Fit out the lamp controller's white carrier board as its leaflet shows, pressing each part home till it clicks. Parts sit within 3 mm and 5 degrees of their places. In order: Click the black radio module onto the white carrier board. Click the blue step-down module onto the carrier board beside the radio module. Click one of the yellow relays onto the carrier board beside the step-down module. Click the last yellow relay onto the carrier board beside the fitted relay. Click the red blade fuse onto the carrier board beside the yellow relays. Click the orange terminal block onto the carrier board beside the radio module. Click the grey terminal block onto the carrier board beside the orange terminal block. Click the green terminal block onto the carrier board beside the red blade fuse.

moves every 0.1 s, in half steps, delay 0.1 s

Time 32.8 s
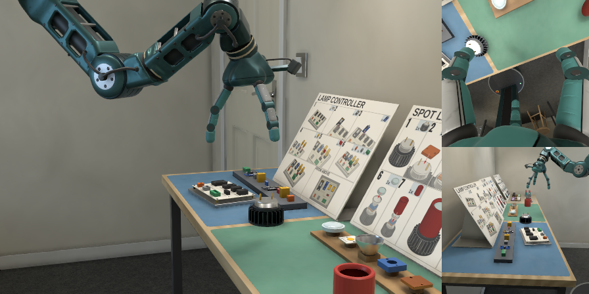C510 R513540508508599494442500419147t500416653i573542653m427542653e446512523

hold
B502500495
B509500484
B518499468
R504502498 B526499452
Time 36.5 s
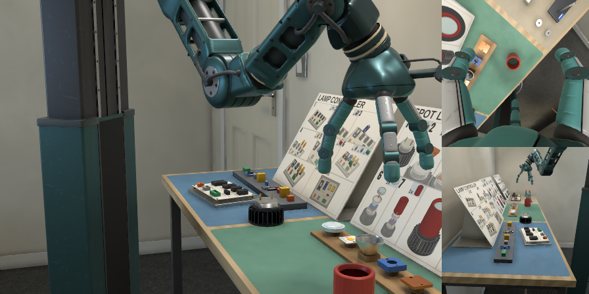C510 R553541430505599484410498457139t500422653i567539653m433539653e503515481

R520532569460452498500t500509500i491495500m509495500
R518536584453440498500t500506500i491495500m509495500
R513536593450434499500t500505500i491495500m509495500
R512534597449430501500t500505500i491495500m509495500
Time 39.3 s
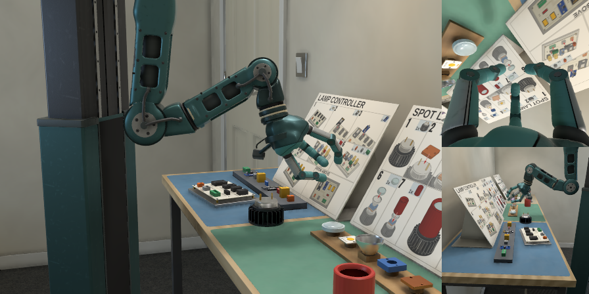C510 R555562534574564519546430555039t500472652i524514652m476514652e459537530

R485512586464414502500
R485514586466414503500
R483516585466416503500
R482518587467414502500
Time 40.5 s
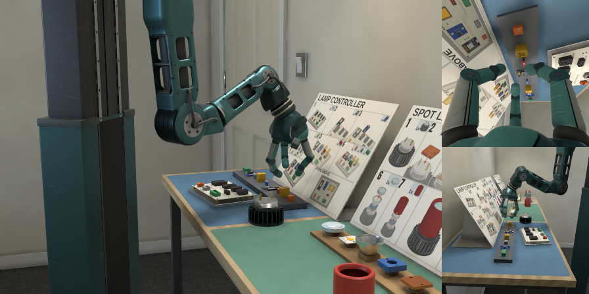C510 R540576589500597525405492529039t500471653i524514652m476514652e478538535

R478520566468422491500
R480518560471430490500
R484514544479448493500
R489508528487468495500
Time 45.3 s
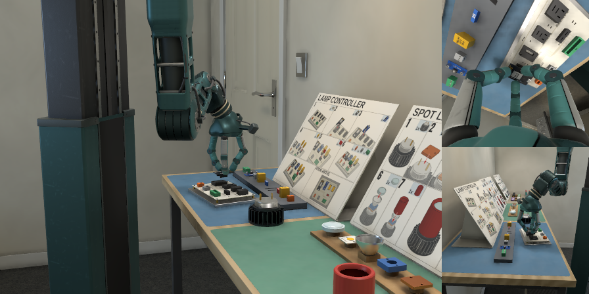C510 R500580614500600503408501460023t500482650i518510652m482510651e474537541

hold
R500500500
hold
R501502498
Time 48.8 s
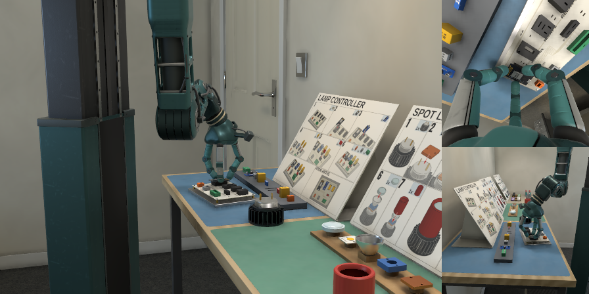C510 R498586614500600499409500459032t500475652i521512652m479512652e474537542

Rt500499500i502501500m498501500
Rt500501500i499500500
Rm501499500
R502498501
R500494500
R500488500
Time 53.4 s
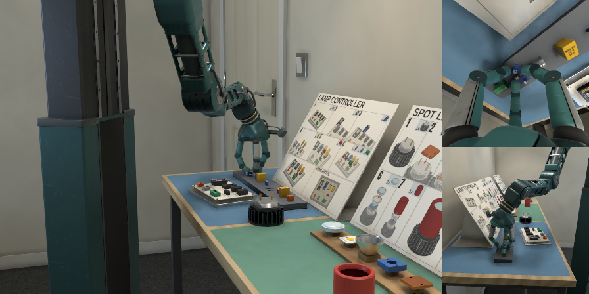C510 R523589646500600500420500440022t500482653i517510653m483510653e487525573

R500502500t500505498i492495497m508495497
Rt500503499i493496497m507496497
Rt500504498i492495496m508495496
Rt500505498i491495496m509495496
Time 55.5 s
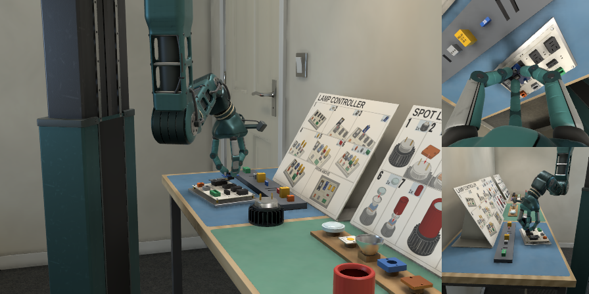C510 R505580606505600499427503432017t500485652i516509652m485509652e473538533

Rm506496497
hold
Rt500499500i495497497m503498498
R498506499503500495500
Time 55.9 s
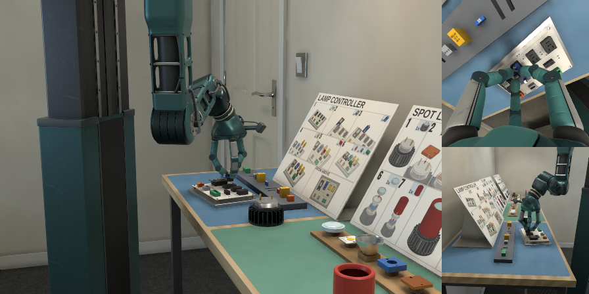C510 R504581606505600497427502432015t500488651i517510653m486508652e473538532

R496512500506502490500t500499500
R496512500
R498510499502500497500t500501499i493496497m505497498
R500510500t500502500i492496497m506497498
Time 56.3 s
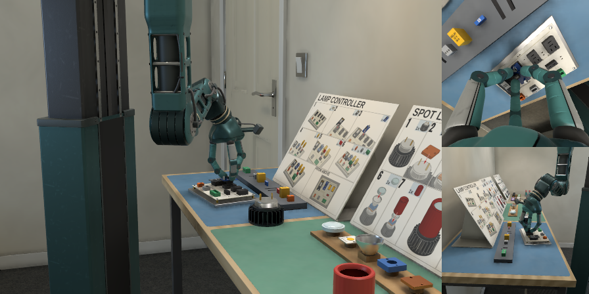C510 R504583606510600500426507433016t500487651i517510652m485508651e472538530

R500508500t500502499
R500508500t500502499i491495496m507496497
R500508500t500502499i490494495m508496496
R500508500t500502499i489494495m508495496
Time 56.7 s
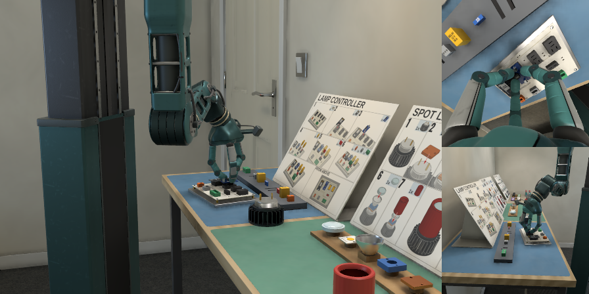C510 R504584605510599500427508432014t500489650i517510653m486508652e472538530

hold
hold
R500512500
R500516500
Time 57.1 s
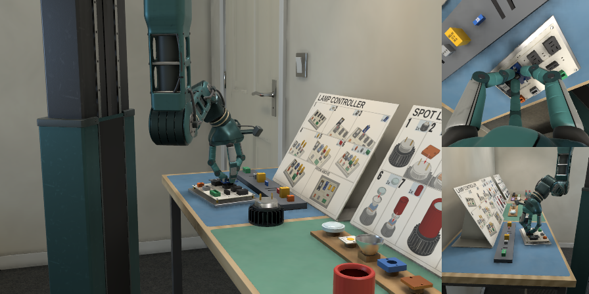C510 R504584605510599500427508432013t500490649i517510653m486508651e472538530

R500520500
R500522500
R500524500
R500524500
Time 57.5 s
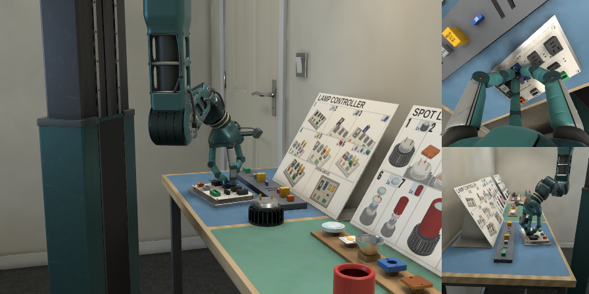C510 R504585606511599501427508432013t500490649i517510653m486508651e472538529

hold
hold
R500516500t500504499i484491493m512493495
R500510500t500514492i472484482m525486484
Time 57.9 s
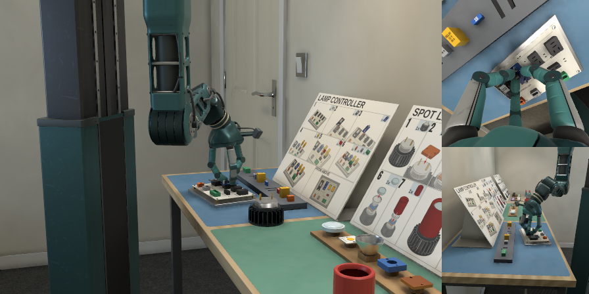C510 R504585606511599500427508432013t500490649i517510652m486508651e472538530

R500506500t500524482i460477465m536479468
R500502500t500522483i458476462m538478465
Rt500510492i467481474m529483477
R499500497t500492503i493496495m508495494
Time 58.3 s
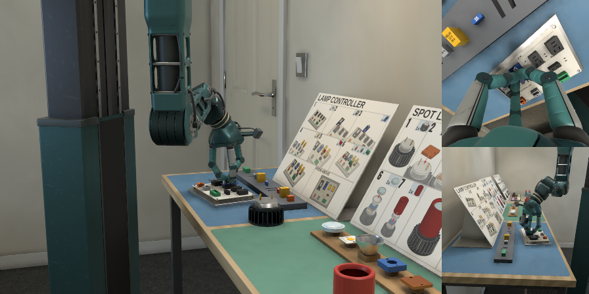C510 R504585606510599500426508433000t500499644i509505648m489506650e472538530

R499500497t500478508i510506503m492505502
Rt500477508i512507504m489506502
Rt500485505i513508505m489506503
Rm494503501
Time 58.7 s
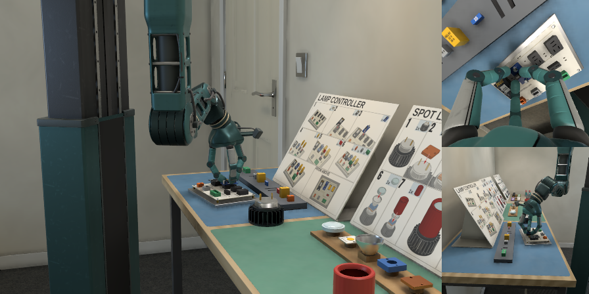C510 R504585606510599500427508433027t500477652i517510651m480512652e472538529

Ri508505503m499501501
Ri508505503m501500500
Ri508505503
R500500500i502501501
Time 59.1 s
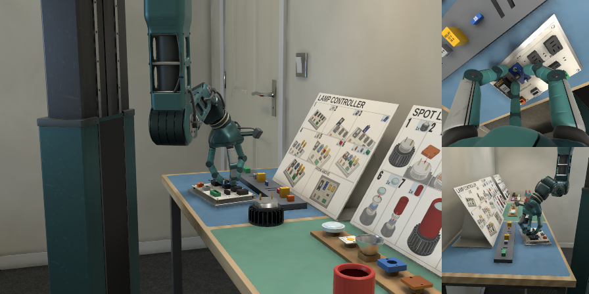C510 R504585605510599500427507432034t500476653i524514653m478512653e472538529

R500492500i497498499
R500486500
R500480500i497498499
R500478500
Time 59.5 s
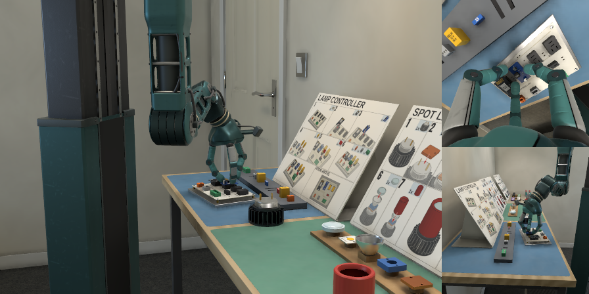C510 R504584605510599500427508432033t500476653i522513653m479512653e472538529

R502478501
R502482501
hold
hold
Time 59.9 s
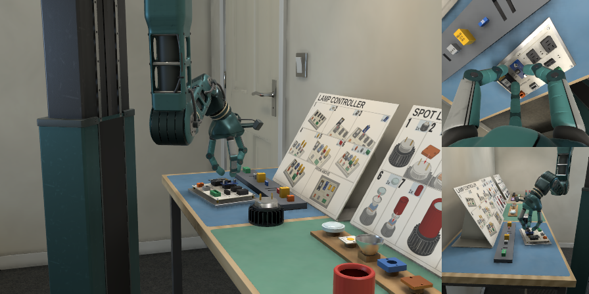C510 R504579606510599500427508432032t500476653i521512653m479512653e472538530

hold
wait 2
R500504500500498504500
R503510499499496509500
R503516499499492513500
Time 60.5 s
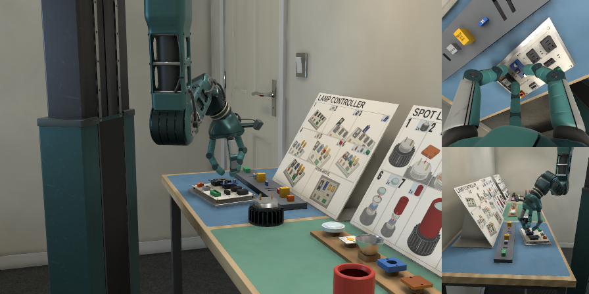C510 R504580606509600500427507432032t500476653i521512653m479512653e472538530

R503518499498492515500
R503518499
R500518500501498503500
R500514500
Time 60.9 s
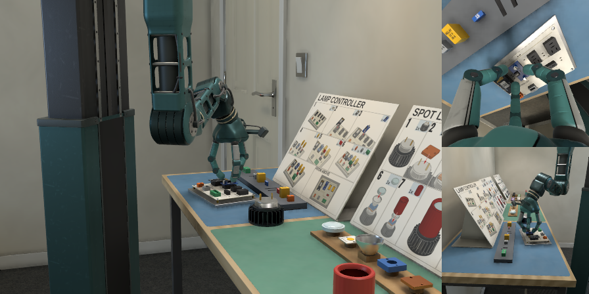C510 R505583605500600499430500429032t500476653i521512653m479512653e473538531

R500510500
hold
hold
R500500500
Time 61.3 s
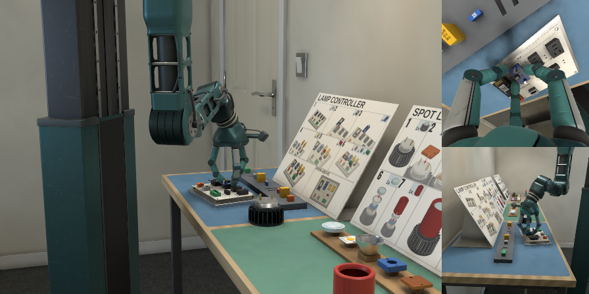C510 R504586605500600500430500429032t500476653i521512653m479512653e473538531

Rt500505500i495497500m505497500
hold
Rt500505500i495497500m505497500
Rt500500499i500500499m505497500
Rt500499499i500500499m506497499
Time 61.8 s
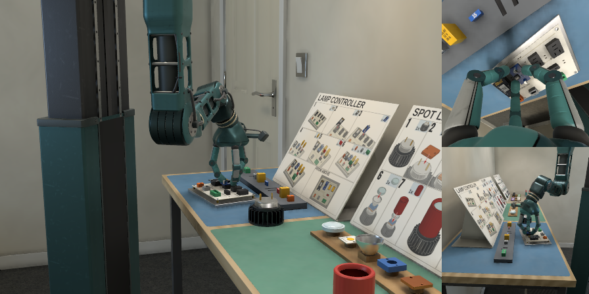C510 R504585605500600500430500429024t500480653i518511653m483510653e473538531

Rm506496499
Rm507496499
hold
Ri498499499m504498498
Rt500504499i494496498m508496496
Rt500507497i490494495m512493493
hold
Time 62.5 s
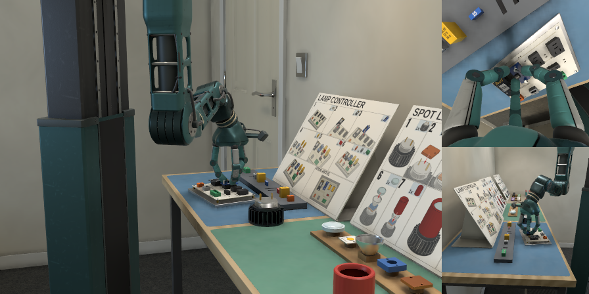C510 R504585606500600500430500429020t500481652i518510652m486508654e473538531

Rt500504498i490494495m512493493
hold
Rm511494495
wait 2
R503506499m511494494
R503510499
R504512498
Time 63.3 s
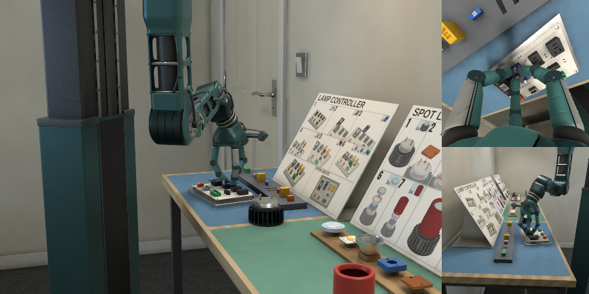C510 R504585606500600500430500429017t500484650i518510652m487507653e473538531

R504514498i490494496
R503516499
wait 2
R504512498t500511495i480488489m521488487
R504508498t500522487i467481475m534480472
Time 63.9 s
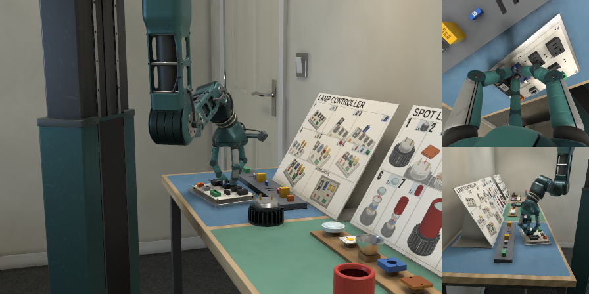C510 R504586606500600500430500429017t500484650i518510652m487507652e473538531

R503504499t500529480i459476463m541476459
R504502498i459476464m541477460
R502500497t500521487i468481475m531482473
Rt500493503i494496496m508495493
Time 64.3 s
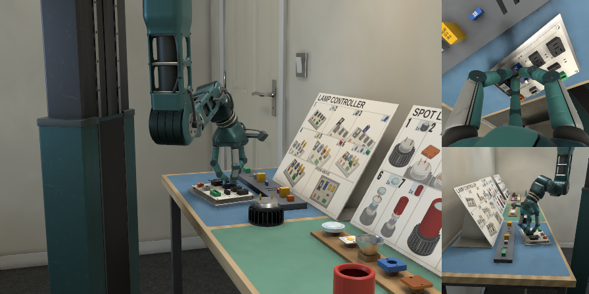C510 R504585606500600500430500429001t500496644i510506648m490506651e473538531

Rt500476511i509505504m490506501
Rt500477511i512507505m487507502
Ri514508505m487508502
Ri512507504m493504501
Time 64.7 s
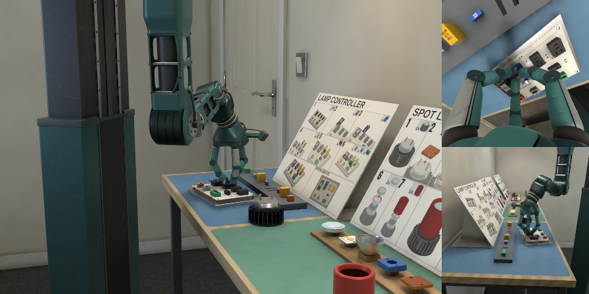C510 R504585605500600500430500429020t500480651i514508650m484510652e473538531

Ri510506503m499501500
Rt500499500i509505503
Ri499500500
R500498500i496498499
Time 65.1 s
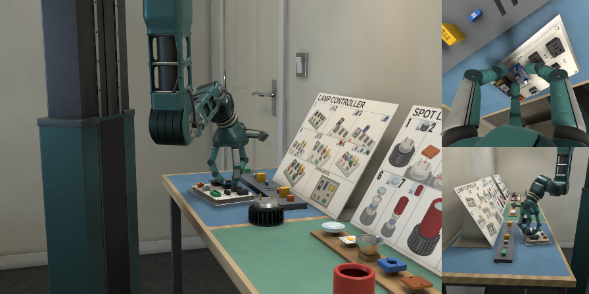C510 R504586605500600500430500429037t500475653i526515654m477513653e473538530

R500492500
R500488500
R500482500
R500476500
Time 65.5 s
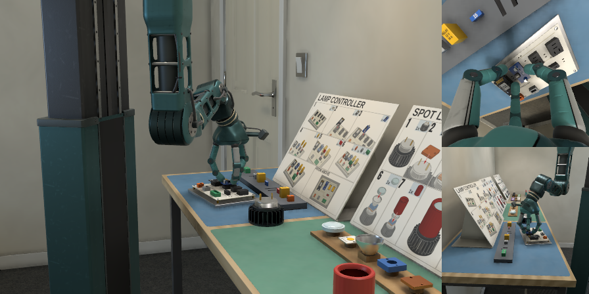C510 R504584605500600500430500429034t500475653i523513653m478513652e473538531

R501478503
R499484502
R500490500
hold
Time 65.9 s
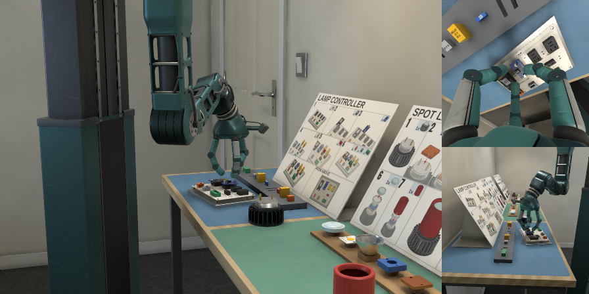C510 R504580605500600500430500429034t500475653i522513653m478513652e473538532

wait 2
Rt500501500i499499500m501499500
hold
R500504500
R501512498
R499520497
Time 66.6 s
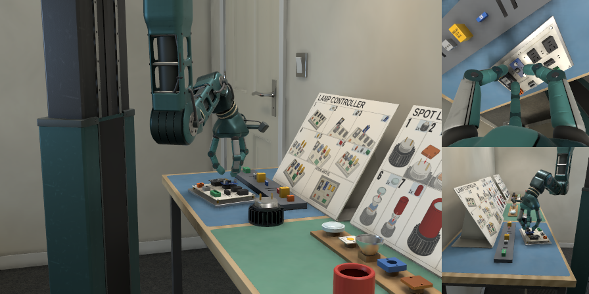C510 R504580605500600500430500429032t500476653i522512653m479512652e473538532

R499524497499500502500
R499524497
R501518498
R500510500
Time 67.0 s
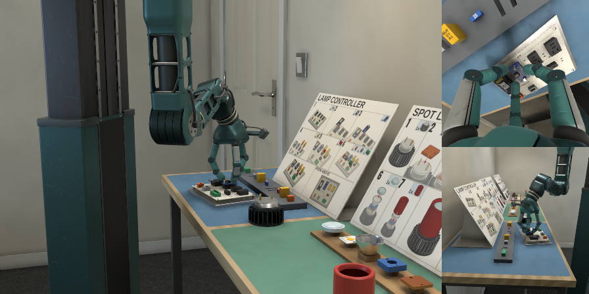C510 R504584605499600499430499428032t500476653i521512653m479512652e473538531

R500504500
hold
Rt500503500i497498500m502499500
Rt500506500i495497500m504498500
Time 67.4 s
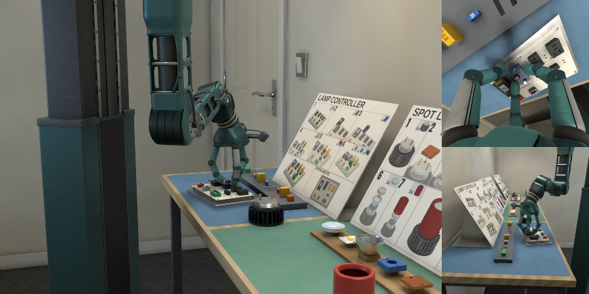C510 R504586605499600499430499428031t500476653i521512653m479512652e473538530

Rm504498500
Rt500501500i499500500m504497500
Rt500503499i498499499m501499500
Rt500506498i493496497m505497498
Rt500508497i491495496m506496497
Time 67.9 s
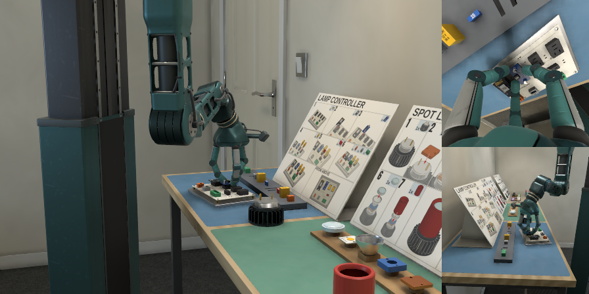C510 R505586605500600499430499429025t500479653i519511653m482510653e473538530

Rt500508497i491495496m507496496
Ri492495496m507496496
Ri493496497m506497497
Rt500504498i492495496m507496497
Rt500505498i490494496m508495497
R500506500
R500510500m508495496
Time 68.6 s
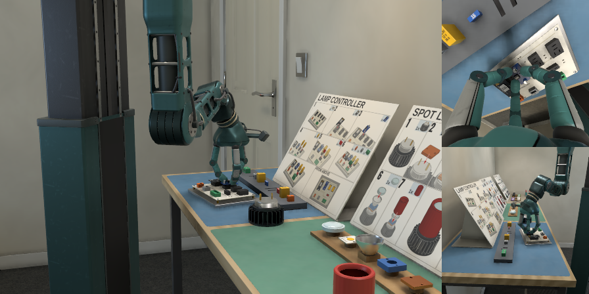C510 R505585605500600500430499429017t500485652i516509652m485509652e473538531

R500512500
R500516500
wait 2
R500512500t500509496i486492493m512493494
R500508500t500514493i480488488m518490489
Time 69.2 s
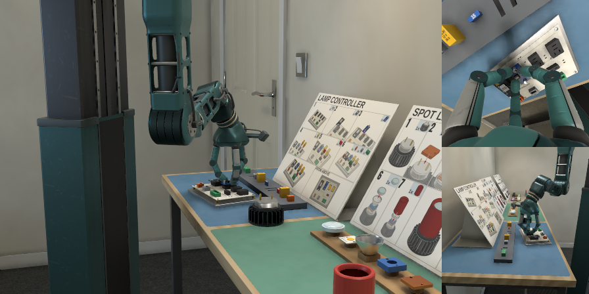C510 R505585605500600500430500429017t500485651i516509652m485509651e473538531

R500504500i479488488m519489489
R498502499t500514492i479488487
R498500499t500509495i484491491m514492492
Rt500500499i495497497m503498498
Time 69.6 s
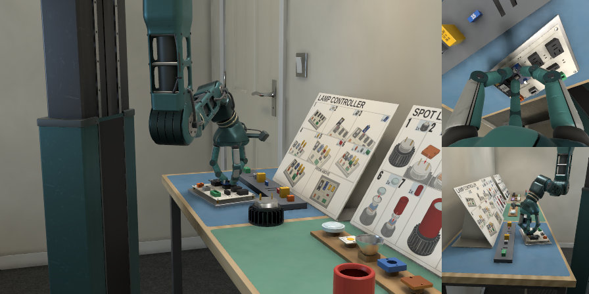C510 R505585605500600499430499429017t500485651i516509652m485508651e473538531

Rt500493501i503502500m496502501
Rt500492501i504502500m495503501
Ri504502501m495503502
Ri504502501m497502501
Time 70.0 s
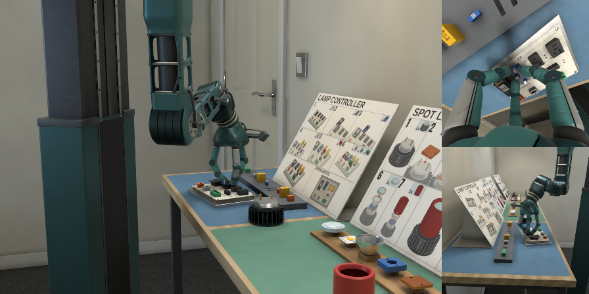C510 R504585605500600499430499428023t500479652i517510652m483510652e473538531

Ri501501500
R502498501
R502494501
R500488500
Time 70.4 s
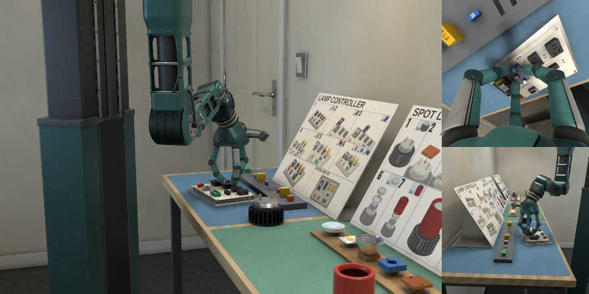C510 R504585605499600499430499428029t500477652i520512652m480512653e473538531

R500482500
R500476500
R500478500
R500484500
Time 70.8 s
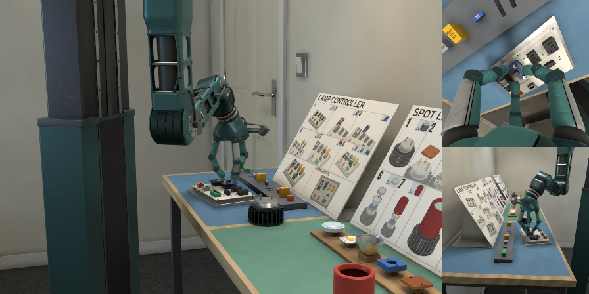C510 R504581605499600500430499429029t500477652i520512652m480512653e473538531

R500490500
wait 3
Rt500499500i501501500
hold
R500504500
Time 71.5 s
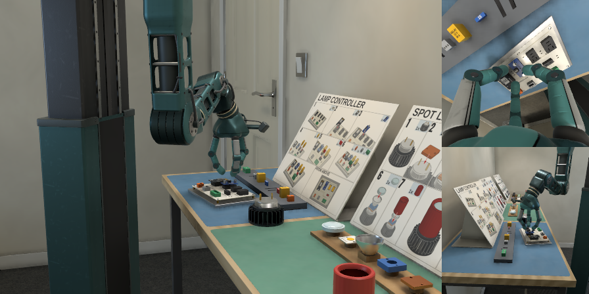C510 R504579605499600499430499428030t500476652i521512652m480512653e473538532

R500512500
R500520500
R500526500
R500524500501500498500
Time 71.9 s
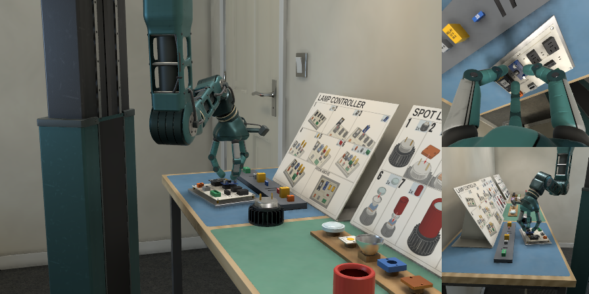C510 R504582605499600499430499428031t500476652i521512652m480512653e473538531

R501518498
R500510500
hold
hold
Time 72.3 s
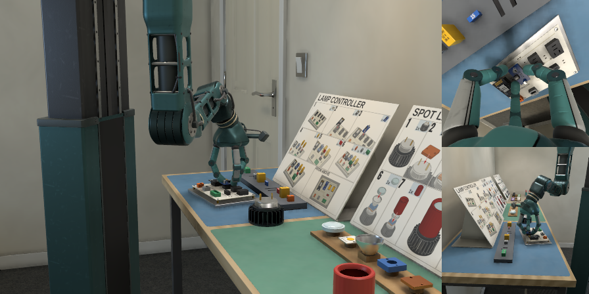C510 R505586605500600500430500429031t500476652i521512652m480512653e472538530

R500500500t500502500i498499500m503498499
Rt500504500i496498500m505497499
Rt500504500m505497500
Rt500504500i496498500m499500500
Rt500501500i499499500m501499500
Rt500503499i495497498m506496497
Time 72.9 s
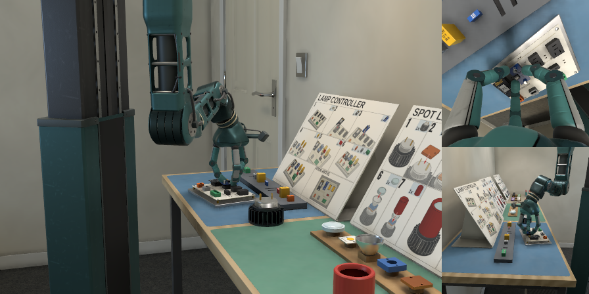C510 R505586605500600500430500428025t500480653i519511653m482511653e472538530

Rt500504498i493496497m508495497
Rt500506498i493496497m508495497
Rt500505498i493496497m508496497
Rt500504498i492495496m508495496
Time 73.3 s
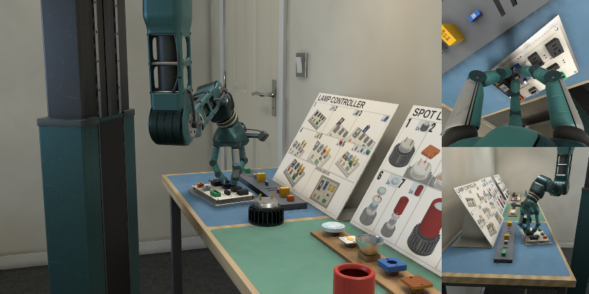C510 R504585605500600500430500428018t500484651i517510652m485509652e472538530

Rt500504498i491495496m509495496
hold
R501506498
R501510498
R501512498
R500514500
